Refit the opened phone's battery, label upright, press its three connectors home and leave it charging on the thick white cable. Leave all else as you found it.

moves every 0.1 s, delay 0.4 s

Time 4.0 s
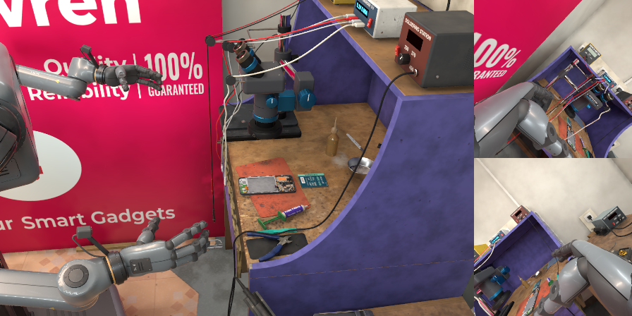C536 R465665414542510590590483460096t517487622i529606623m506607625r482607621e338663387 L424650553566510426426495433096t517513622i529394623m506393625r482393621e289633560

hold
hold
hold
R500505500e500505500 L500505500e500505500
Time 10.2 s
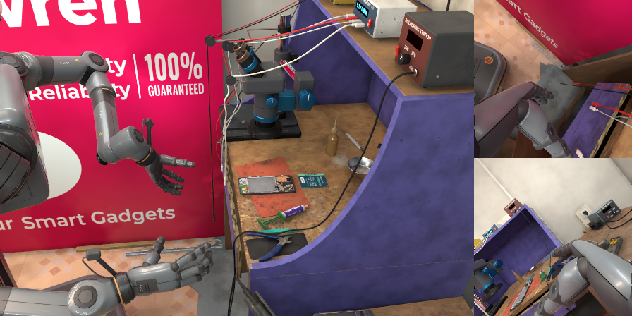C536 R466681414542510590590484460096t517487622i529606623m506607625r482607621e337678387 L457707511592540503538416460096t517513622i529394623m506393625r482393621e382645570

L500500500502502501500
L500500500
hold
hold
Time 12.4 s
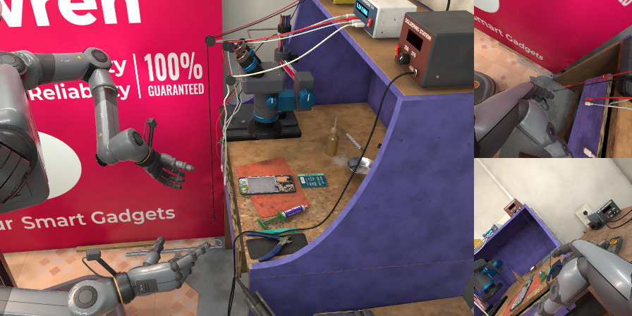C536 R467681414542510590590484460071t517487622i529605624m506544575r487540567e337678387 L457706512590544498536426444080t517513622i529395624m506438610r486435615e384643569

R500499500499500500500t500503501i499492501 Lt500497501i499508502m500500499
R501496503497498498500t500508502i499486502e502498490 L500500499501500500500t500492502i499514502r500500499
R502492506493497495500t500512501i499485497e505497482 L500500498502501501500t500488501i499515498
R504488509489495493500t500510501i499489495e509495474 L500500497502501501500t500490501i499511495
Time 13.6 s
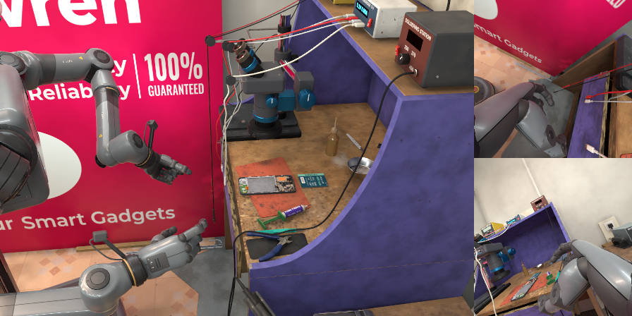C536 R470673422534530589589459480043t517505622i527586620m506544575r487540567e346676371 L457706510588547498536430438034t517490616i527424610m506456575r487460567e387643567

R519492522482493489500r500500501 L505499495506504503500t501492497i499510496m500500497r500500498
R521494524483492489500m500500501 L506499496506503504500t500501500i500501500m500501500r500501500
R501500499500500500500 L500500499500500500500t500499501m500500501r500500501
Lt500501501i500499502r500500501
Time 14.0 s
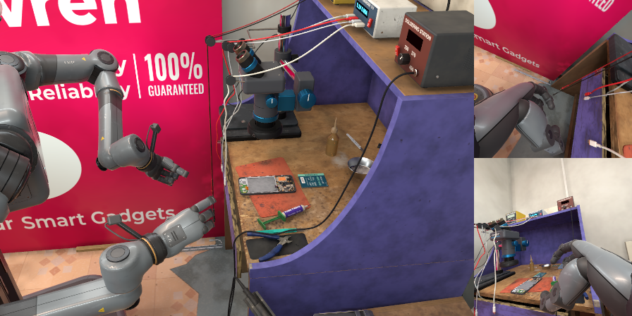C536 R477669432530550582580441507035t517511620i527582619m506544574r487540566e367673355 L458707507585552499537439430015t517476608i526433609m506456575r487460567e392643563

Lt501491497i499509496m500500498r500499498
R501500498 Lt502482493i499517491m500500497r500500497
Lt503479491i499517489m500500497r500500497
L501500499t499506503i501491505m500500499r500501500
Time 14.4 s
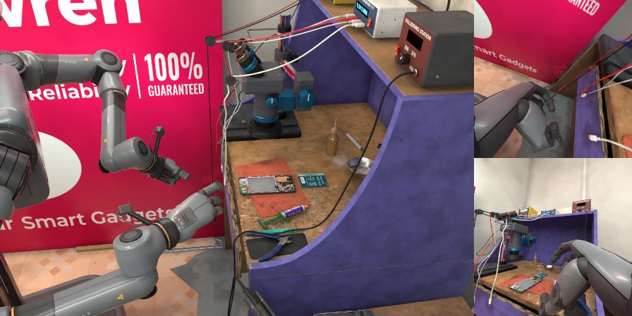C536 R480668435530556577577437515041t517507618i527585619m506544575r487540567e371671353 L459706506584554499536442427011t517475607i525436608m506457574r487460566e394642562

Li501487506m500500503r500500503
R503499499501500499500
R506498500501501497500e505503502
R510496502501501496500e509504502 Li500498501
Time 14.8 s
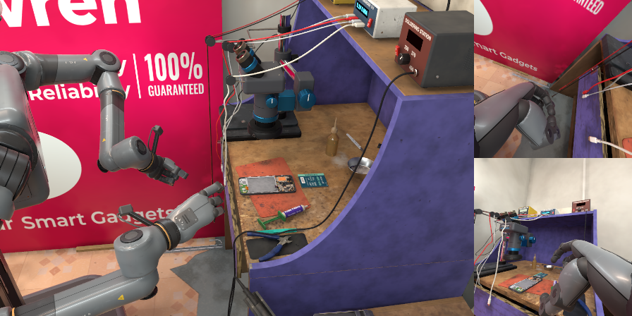C536 R480668435530556577576437515041t517507618i527585619m506544575r487540567e372672353 L458706507585553499536441428000t519461602i525448603m506456572r487460564e393642562

R514494505501501494500e514507503
R520494505501502492500e518509505 L500500500
R523493506500503491500e521510506
R525492508500504491500e524510508
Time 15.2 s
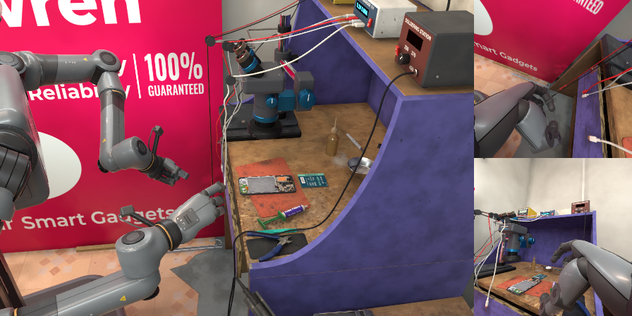C536 R482667435533554578575435514041t517507618i527585619m506544575r487540567e374673353 L459706506585553499536441427009t517472607i526436608m506456575r487460567e393642562

R529494510499504491500e527511510
R533496510498505491500e530510511 L500500499
R536498512496506491500e533509513
R537501515493506492500e535508514
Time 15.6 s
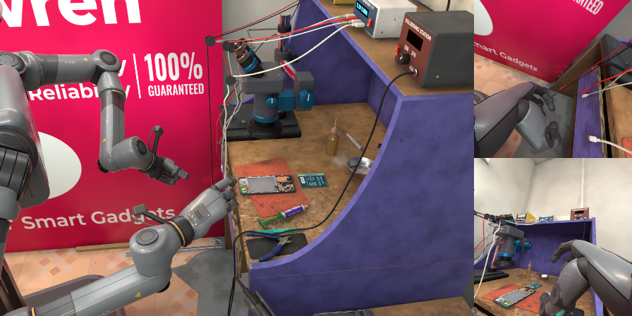C536 R491664437541549577567426511041t517507618i527586619m506544575r487540567e383677356 L459706506585553499536441427010t517472607i526435609m506456575r487460567e393642562

R538503519491506493500e537506516
R538507522489506495500e538503517
R538510526486505496500e539500518
R535512529483503497500e540498519
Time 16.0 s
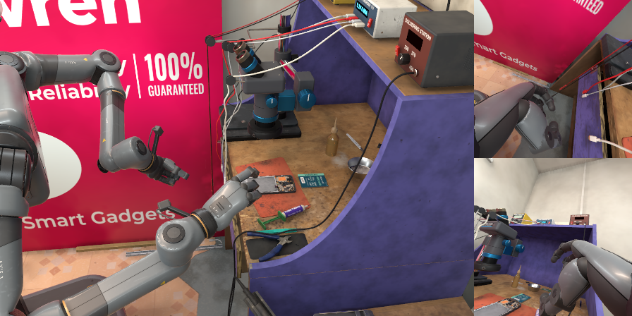C536 R504662441551546573558420510041t517507618i527586619m506544575r487540567e393680359 L459706506585553499536441427010t517472607i526435609m506456575r487460567e393642562

R532513531480501497500e540495520
R529515533478499497500e539492521
R525515534477497497500e538489521
R521515534475494498500e537486521
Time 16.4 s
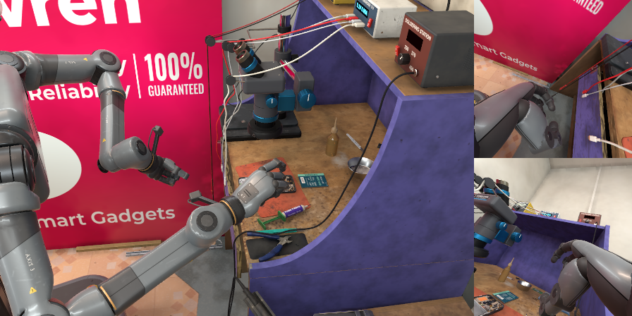C536 R521666450560552560553417519041t517507618i527586619m506544575r487540567e410682367 L459706506585553499536441427010t517472607i526435609m506456575r487460567e393642562

R517514533474492498500e535483520
R512511531475491497500e532481520
R509509528475489496500e529480519
R507507525476488496500e526480518 L500500500
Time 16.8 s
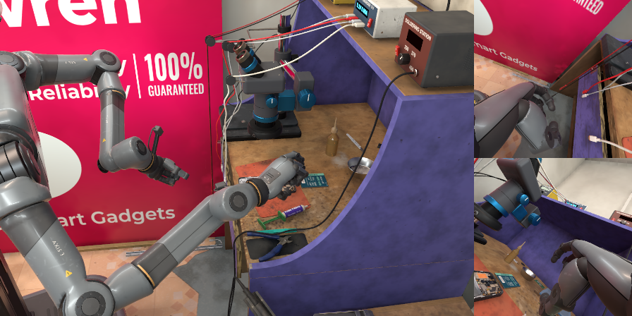C536 R535673466562567540547427549041t517507618i527586619m506544575r487540567e431677378 L459706506585553499536441427010t517472607i526435609m506456575r487460567e393642562

R505505522478487496500e523480517
R503503519480487496500e520480515
R501501515482488497500e517481513
R500499512484489497500e514483511
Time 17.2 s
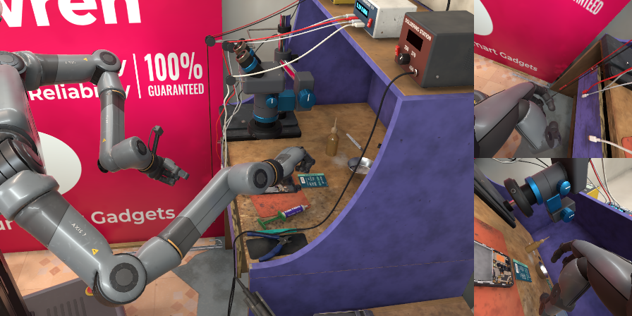C536 R541679478561576522535449579041t517507618i527586619m506544575r487540567e444669386 L459706506585553499536441427010t517472607i526435609m506456575r487460567e393642562

R500498510487489497500e512484509
R500498507489491498500e509487508
R500498505492493498500
R500499504495495499500
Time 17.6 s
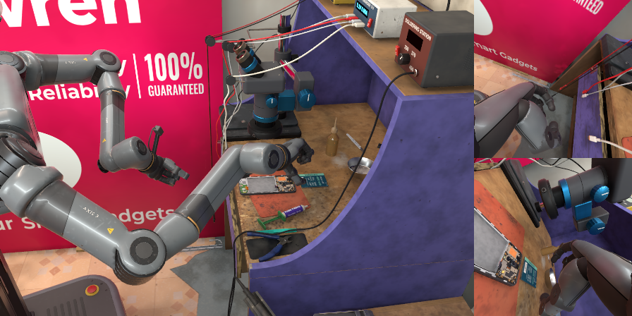C536 R542680484562578512518471594041t517507618i527586619m506544575r487540567e450663391 L459706506585553499536441427010t517472607i526435609m506456575r487460567e393642562

R500499502497498499500
R499499501499499500500
hold
hold
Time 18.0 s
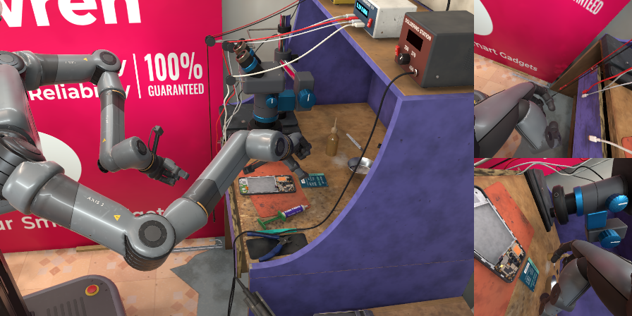C536 R542680488564577507503488599041t517507618i527586619m506544575r487540567e454656395 L459706506585553499536441427010t517472607i526435609m506456575r487460567e393642562

hold
hold
R506508504 L505499500503502502500
R511516508 L512498500507504504500
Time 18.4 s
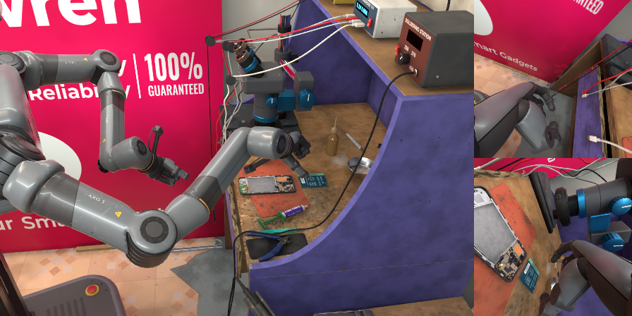C536 R542679488564577507502489599041t517507618i527586619m506544575r487540567e454656395 L459706506585553499536441427010t517472607i526435609m506456575r487460567e393642562

R515523510 L518498499510505505500
R516525510 L520498498512506506500
R514523509 L520497498512506507500
R511521507 L520497499512506507500
R506516504 L520497499512507507500
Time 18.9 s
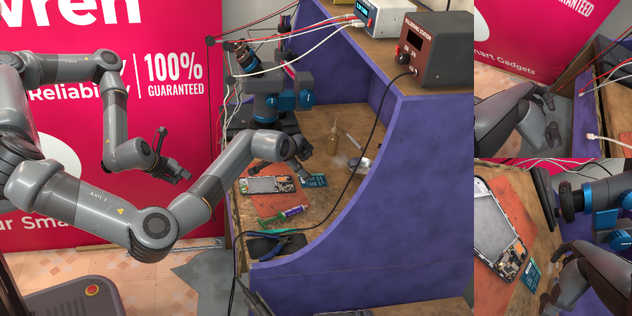C536 R546685491564577507502489599041t517507618i527586619m506544575r487540567e455657400 L463706506582557500535450421010t517472607i526435609m506456575r487460567e397640559

R503511500 L519497498511506506500
R501506499 L514498498508505505500
R500502499 L509499498505503503500
L504499500503501501500
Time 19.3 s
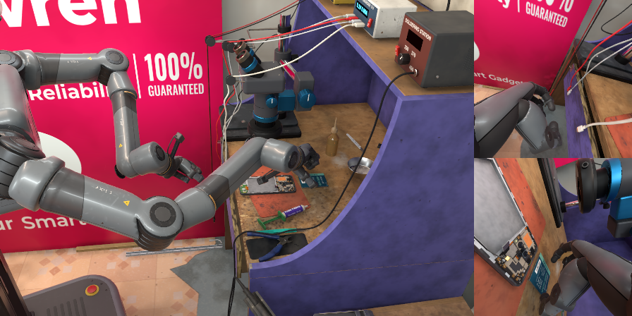C536 R551694494564577507502489599041t517507618i527586619m506544575r487540567e456657408 L472705506576565504531469410010t517472607i526435609m506456575r487460567e404637551

hold
hold
hold
R500500501
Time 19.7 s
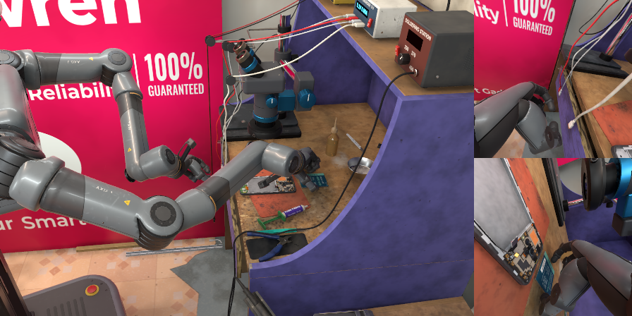C536 R551696494564577507502489599041t517507618i527586619m506544575r487540567e455658408 L476705505573568506528479406010t517472607i526435609m506456575r487460567e407635547

R500501501
Rt500505493i500495493
hold
Rt500505493i500495493
Rt500503497i500499499
Rt500503500i500497499m500500499r500500499
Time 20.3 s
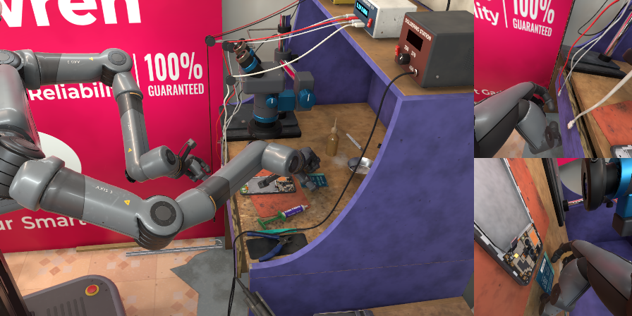C536 R551696494564577507502489599041t517507618i527585619m506544575r487540567e455658408 L476705505573568507528479406010t517472607i526435609m506456575r487460567e407635547

R499500500t500502498i500498498m500500501r500501500
R500501500t500501500i500498500m500500499
R500502499t500503499i500497499m500500498r500500498
Rt500500499i500500499m500500501r500499500
Rt500501499i500500499m500500501
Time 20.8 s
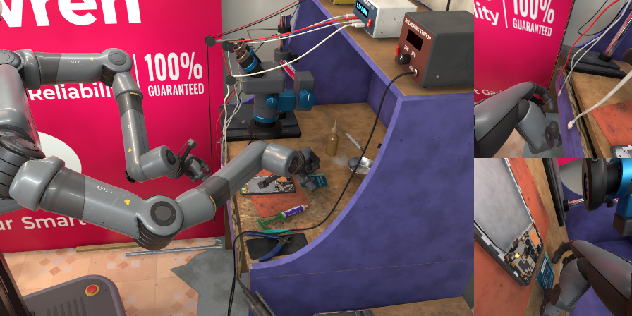C536 R551696494564577507502489599030t517514610i527578611m506544574r487540566e455658408 L476705505573568507528479406010t517472607i526435609m506456575r487460567e407635547

Rt500499499i500502499r500500501
hold
hold
R500498500t500495505i500505506
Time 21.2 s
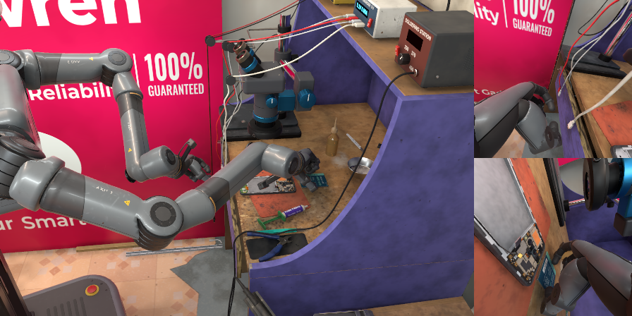C536 R551697494564577507502489599028t517516608i527577609m506544575r487540566e455658408 L476705505573568507528479406010t517472607i526435609m506456575r487460567e407635547

R500496500t500496505i500503503
Rt500494507i500505507
Ri500504506
hold
Rt500498502
hold
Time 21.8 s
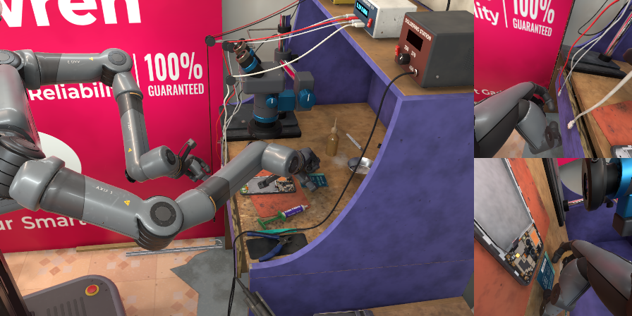C536 R551696494564577507502489599035t517511613i527581613m506544575r487540566e455658408 L476705505573568507528479406010t517472607i526435609m506456575r487460567e407635547

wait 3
R500501500
R500502500
R500502500
R500503500t501503497i500498497
Rt501503500i500497500
R500503501t501507500i500494500m500500497r500500498
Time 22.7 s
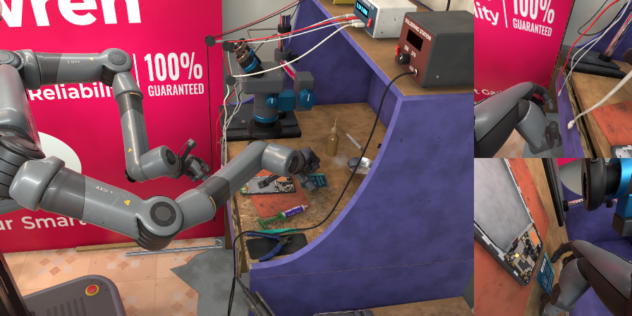C536 R551696494564577507502489599041t517507617i527585619m506544575r487540566e455658408 L476705505573568507528479406010t517472607i526435609m506456575r487460567e407635547

Rt501505500i500495500r500500497
Rm500500497r500500497
Rt501502500m500500497r500500497
Rm500500497 L500500500
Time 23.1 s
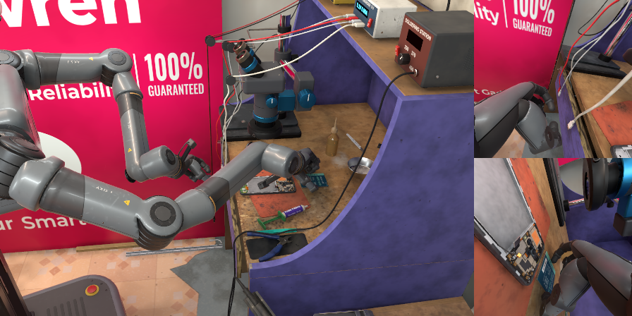C536 R551696494564577507502489599038t516509616i527583618m506544575r487540566e455658408 L476705505573568507528479406010t517472607i526435609m506456575r487460567e407635547

R500503498m500500497r500501498
hold
Rt501501500r500501499
hold
hold
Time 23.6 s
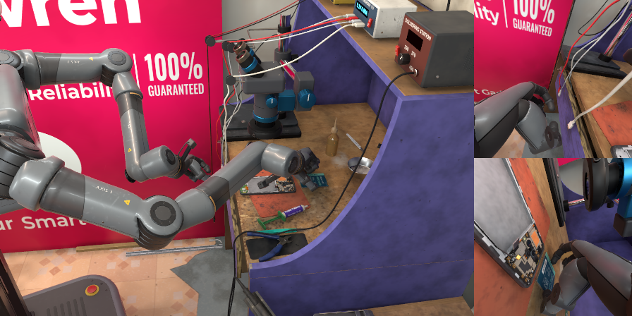C536 R551696494564577507502489599033t516513616i527581618m506544570r487540562e455658408 L476705505573568507528479406010t517472607i526435609m506456575r487460567e407635547

R500493498
R498484498
R486480497t501501499i500498499r500500499 L500500499
R471484495500500502500t501502499i500498499m500500499
R470491494t500498496i500502496m500500507r500499506
R484497497t500499493i500501493
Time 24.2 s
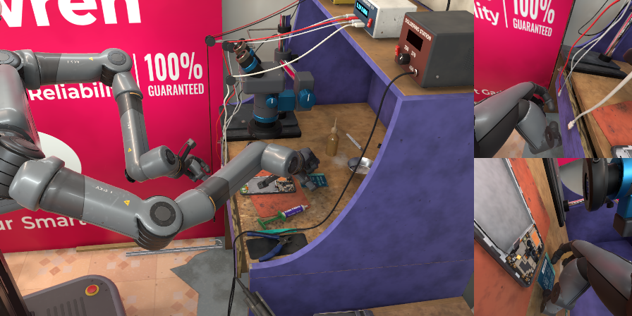C536 R551696494564577507502489599032t517513616i527580618m506544568r487542561e455658408 L476705505573568507528479406010t517472607i526435609m506456575r487460567e407635547

R496501501t500500494i500500494 L500500501
R500500502t500499500i500501500
Rt500503500i500497499m500500499r500500499
Rt499500500i500500499m500500499r500500501
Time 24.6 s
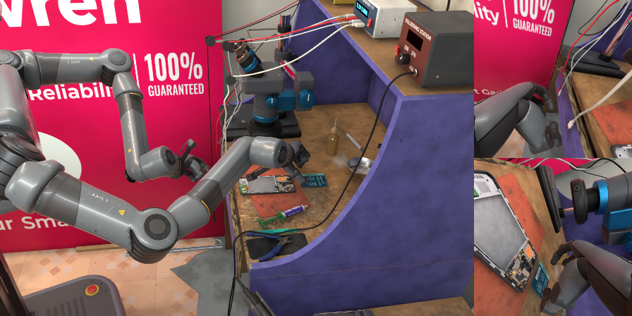C536 R541689492563578507502489599031t517514613i527579615m506543572r487541563e453660399 L476705505573568507528479406010t517472607i526435609m506456575r487460567e407635547

Rt500503498i500497498r500500499
Rt500504499i500497500m500500498r500500498
R507502502t500502501i500498502r500500498
R516505505500500499500t500497505i500504506m500499500r500499500
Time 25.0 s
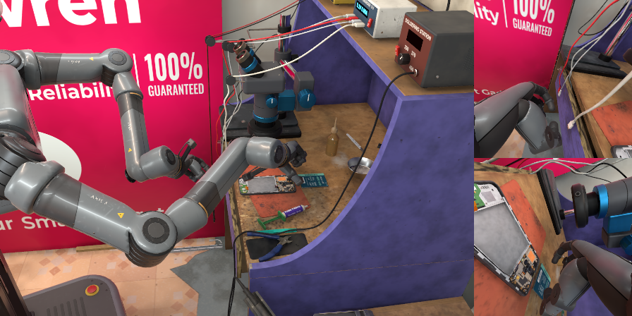C536 R541689492562578507502489599029t517515610i527578611m506544574r487541566e453660399 L476705505573568506528479406010t517472607i526435609m506456575r487460567e407635547

R521509507t500492507i501509508m500500502r500500502
R522511507500499499500t500491507i501509507
R517510504
R509510502500500499500t500496502i500502501
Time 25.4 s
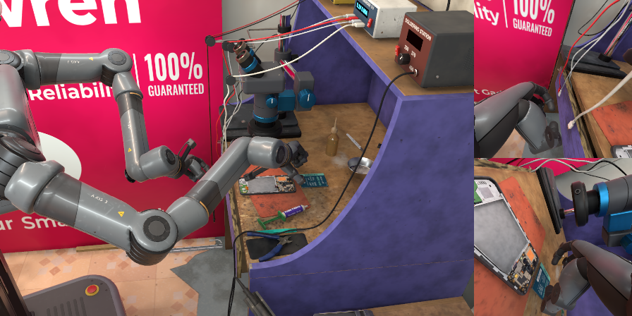C536 R544690493563578507502489599027t517517611i527577613m506544573r487540565e454659402 L476705505573568507528479406010t517472607i526435609m506456575r487460567e407635547

R502507501
R500502500
hold
hold
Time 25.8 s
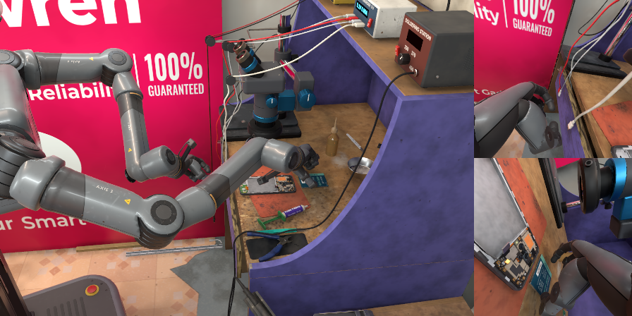C536 R551694495563577508501489599040t517508618i527586619m506544574r487540566e456657408 L476705505573568507528479406010t517472607i526435609m506456575r487460567e407635547

hold
R500501500
hold
R500502500
R500503500t500501499i500499499
Rt501505493i500495493
R500502500
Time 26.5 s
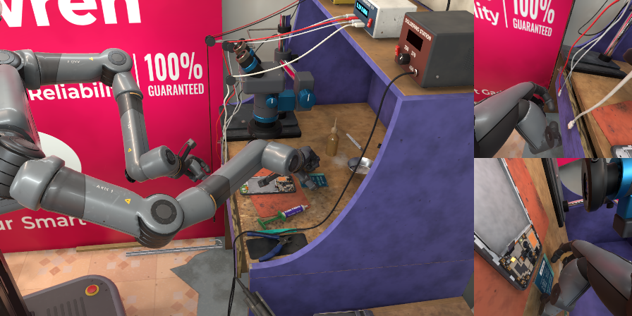C536 R551696495564577507501489599042t517507618i527586619m506544575r487541566e456658409 L476705505573568507528479406010t517472607i526435609m506456575r487460567e407635547

Rt501505493i500496493
Rt500502499i500499500
Rt500503501i500497501m500500499r500500499
Rt500506501i500495501m500500497r500500497
R500501501t500507500i499494499
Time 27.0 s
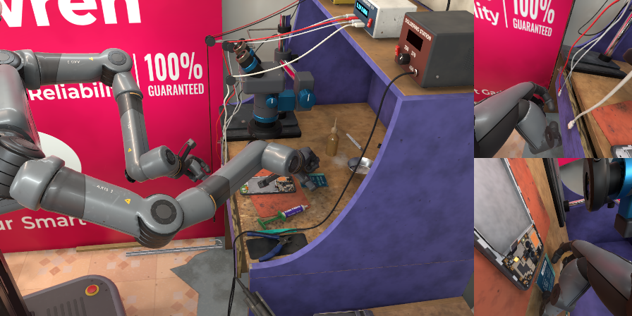C536 R551697495564577507501490599035t517511613i527581614m506544575r487541566e456658409 L476705505573568507528479406010t517472607i526435609m506456575r487460567e407635547

Rt501508499m500500497r500500497
Rm500500497r500500497
R500502501m500500497
R500503501m500500497r500500497
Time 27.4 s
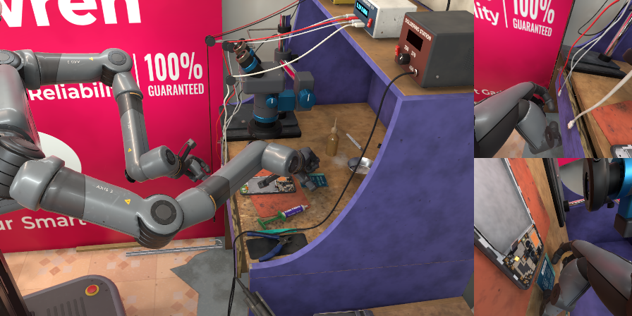C536 R551696495564577507501489599033t517512612i527578613m506544573r487541565e455658409 L476705505573568506528479406010t517472607i526435609m506456575r487460567e407635547

Rm500500497
Rt501508499m500500497r500501497
hold
Rm500500497r500501498
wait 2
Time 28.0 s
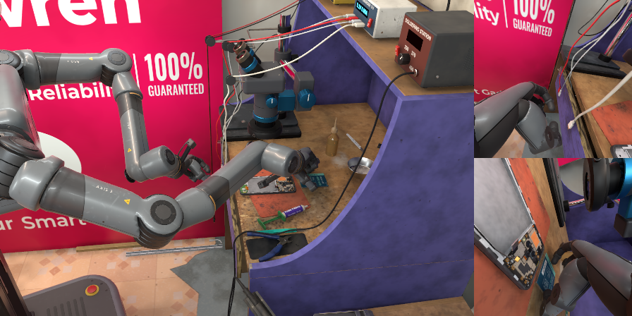C536 R551697495564577507501489599033t517512612i527578613m506544567r487541559e455658409 L476705505573568507528479406010t517472607i526435609m506456575r487460567e407635547

R500493501m500501499r500501499
R497484500
R486479498
R471484494500500502500
R460491492500500503500
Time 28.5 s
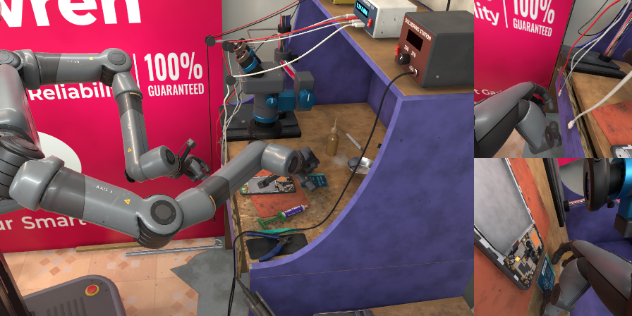C536 R551697495564577507501489599033t517512612i527578613m506544564r487542557e455658409 L476705505573568507528479406010t517472607i526435609m506456575r487460567e407635547

R456497491500500503500 L500500499
R454501491499500503500
R453501492499500503500
R456500493500500503500
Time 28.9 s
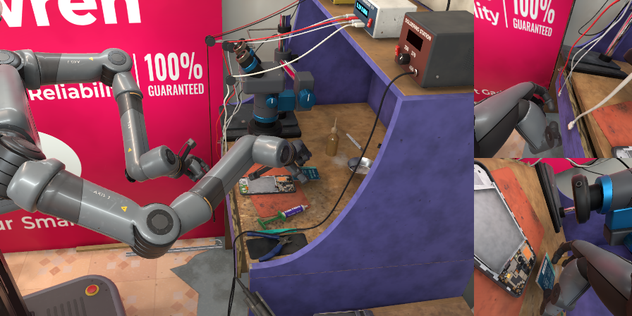C536 R540689493562578508501489599033t517513612i527579613m506545563r486543556e453660400 L476705505573568507528479406010t517472607i526435609m506456575r487460567e406635547

R461501494 L499499501
R471501496500500502500
R482500497
hold
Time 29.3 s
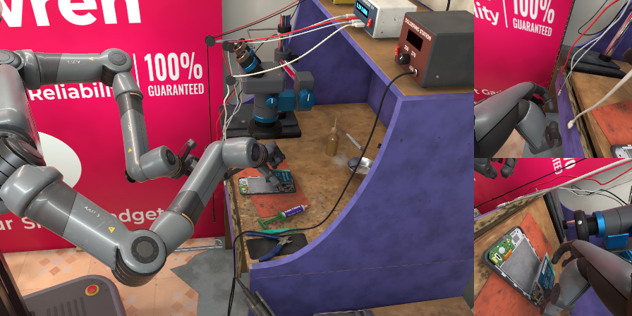C536 R523690490559580507502490599033t517513612i527579613m506545563r486543556e448664390 L476705505573568507528479406010t517472607i526435609m506456575r487460567e407635547

R498501500
hold
hold
L500500500
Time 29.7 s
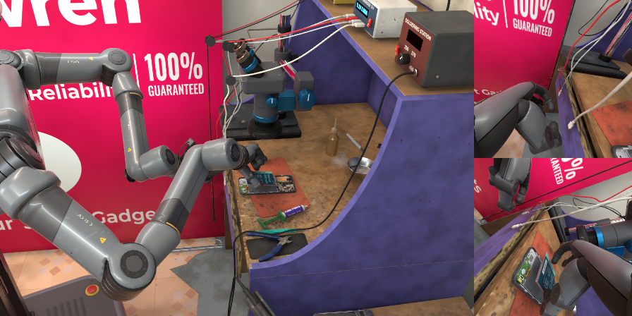C536 R512690488558581507502490599033t517513612i527579613m506545563r486543556e444667384 L476705505573568507528479406010t517472607i526435609m506456575r487460567e407635547

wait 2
R500501499500499502500
R500503498500498504500
R500505498
R500507499
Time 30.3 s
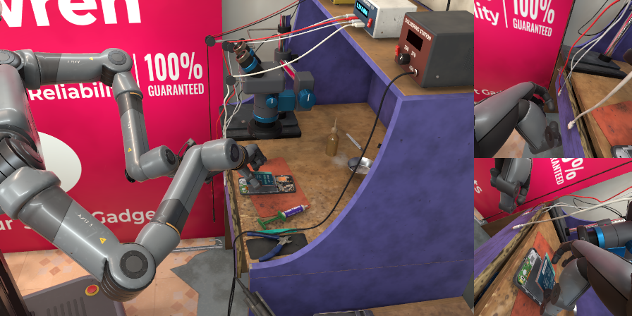C536 R512690488557582507502490599033t517513612i527579613m506545563r486543556e444667384 L476705505573568507528479406010t517472607i526435609m506456575r487460567e407635547

R500507500
R501505501
R502502501
R503501500
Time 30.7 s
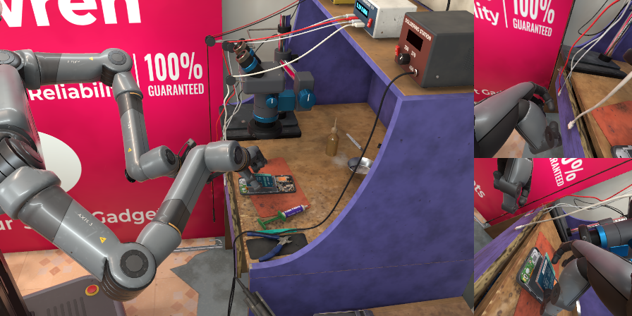C536 R512692488554584508501490599033t517513612i527579613m506545563r486543556e444666384 L476705505573568507528479406010t517472607i526435609m506456575r487460567e407635547

R504501500500500499500
R504501500
R503500500500500498500
R501501500500500497500
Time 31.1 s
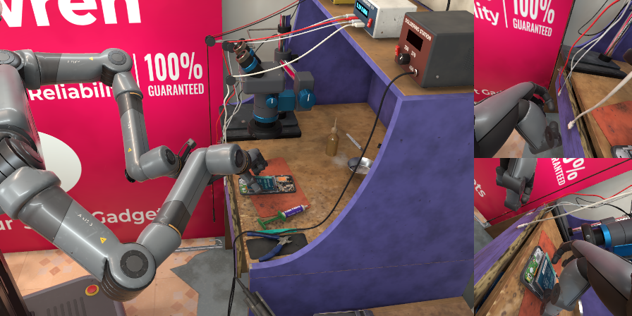C536 R513694488554584508501490599033t517513612i527579613m506545563r486543556e444666384 L476705505573568507528479406010t517472607i526435609m506456575r487460567e407635547

R499502500500500496500
R499502500500500495500t501505500
Rt501502500i500498500
Rt500499501i500501501
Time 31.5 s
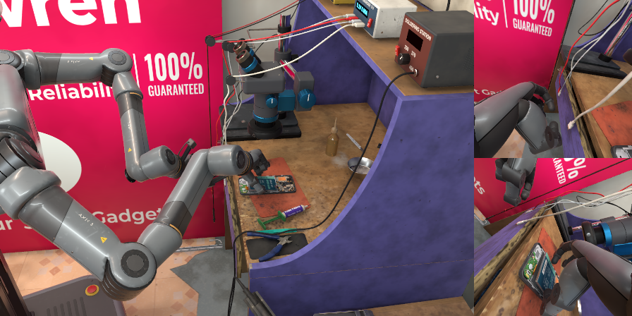C536 R514694488557582508500490600033t517513612i527579613m506545563r486543556e444667384 L476705505573568507528479406010t517472607i526435609m506456575r487460567e407635547

Rt500498502i500502502
Rt499498503i500503503
Rt500496504i500504505m500499503r500499502
Rt500496504
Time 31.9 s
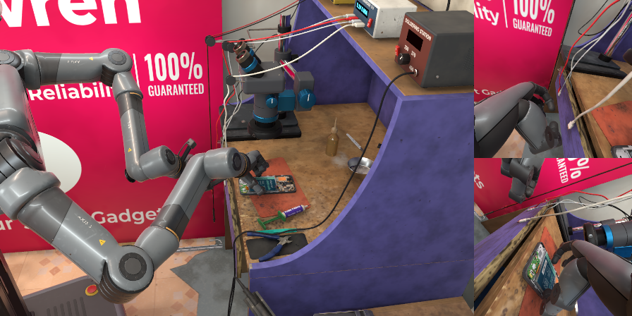C536 R514695488560579508500490599033t517513612i527579614m506545563r486543556e443668384 L476705505573568507528479406010t517472607i526435609m506456575r487460567e407635547

Rr500499502
Rt501496503
hold
Rt502496502
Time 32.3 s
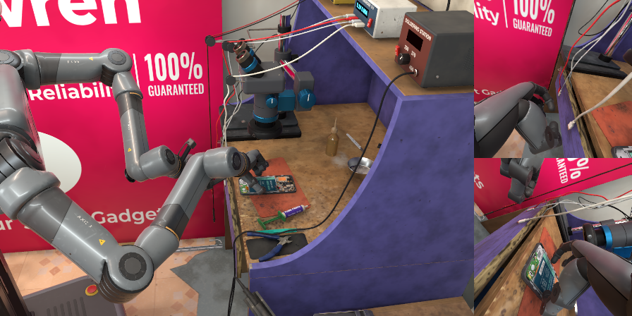C536 R514694488561579508500490599037t516510616i527584619m506544565r487542558e443668384 L476705505573568507528479406010t517472607i526435609m506456575r487460567e407635547

R501503499
R501502499t503496500
R501501499
R500499499501500500500m500500501r500500501
R500490500t500500499m500500502r500500502
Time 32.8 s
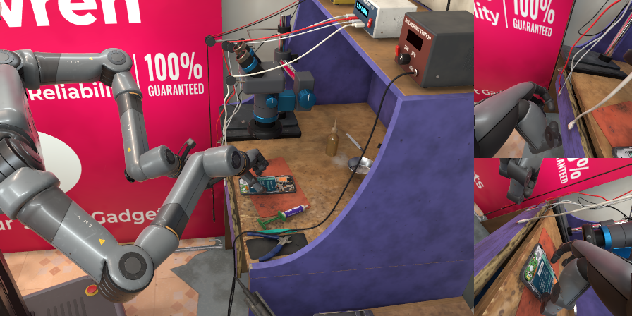C536 R514694488561579508500490600039t515509619i527584619m506544566r487542559e443668384 L476705505573568507528479406010t517472607i526435609m506456575r487460567e407635547

R500483500t499501499i500501500m500500503r500499503
R500481500m500500505r500499504
R499484500m500500505r500499505
R500490500i500501500m500500505
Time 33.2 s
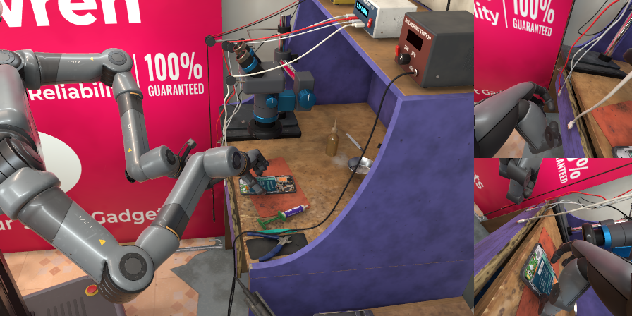C536 R514693488560579508500490599042t518506619i527584619m506544567r487541560e443668384 L476705505573568507528479406010t517472607i526435609m506456575r487460567e407635547

R500496500r500500503
hold
Rm500500501
hold
